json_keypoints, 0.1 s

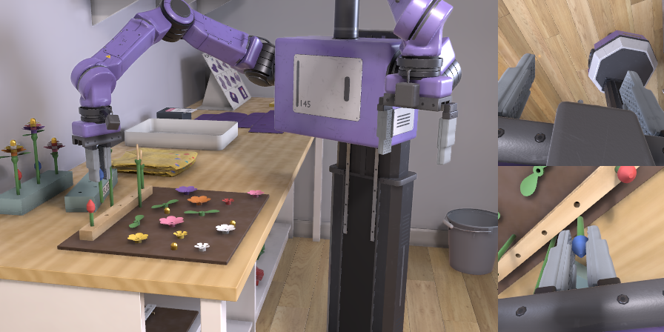R 613 -262 122, 0 0 -100, 100 -1 0, 17. L 455 402 254, 0 0 -100, 0 -100 0, 94. Base. Camera 1353 845 484, -72 -64 -26, -67 74 0
{"right": {"points": [613.1, -261.6, 242.5, 594.9, -261.5, 122.5, 631.5, -262.0, 122.5]}, "left": {"points": [455.3, 402.0, 373.9, 455.2, 345.0, 253.9, 455.3, 459.0, 253.9]}, "base": [0.0, 0.0, 0.000]}

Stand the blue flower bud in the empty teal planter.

{"right": {"points": [610.0, -313.3, 267.9, 593.3, -312.1, 147.8, 627.2, -314.7, 147.9]}, "left": {"points": [455.3, 401.8, 374.0, 455.3, 344.8, 254.0, 455.3, 458.8, 254.0]}}
